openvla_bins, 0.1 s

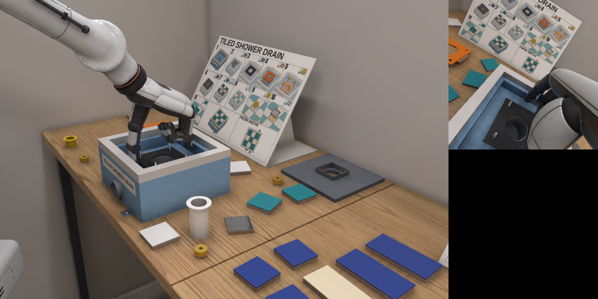R -140 -2 965, -8 86 51, 82 -24 53, 78, tips 21 -1 177, 21 136 178, 9 62 105, -14 57 93, -31 56 84. Base. Camera 492, 1 -91 -41

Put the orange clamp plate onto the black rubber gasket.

128 111 125 127 129 126 154 128 128 128 128 128 128 128 128 128 128 128 128 128 128 128 128 128 128
